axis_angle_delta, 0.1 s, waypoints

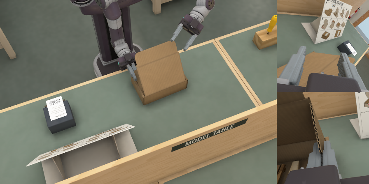R 529 -105 111, 99 1 -12, 1 -100 0, 6. L 561 98 288, 49 -82 -30, -69 -57 45, 60. Base. Camera 1353 -405 1380, -50 18 -85, 41 91 -4

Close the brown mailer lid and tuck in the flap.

right position: 0.0 0.0 0.0; rotation: 0.41 0.16 -0.90 0.4; gripper: 0.0
left position: 0.5 -5.0 -0.3; rotation: 0.73 -0.16 -0.67 30.9
base: 0.0 0.0 0.0
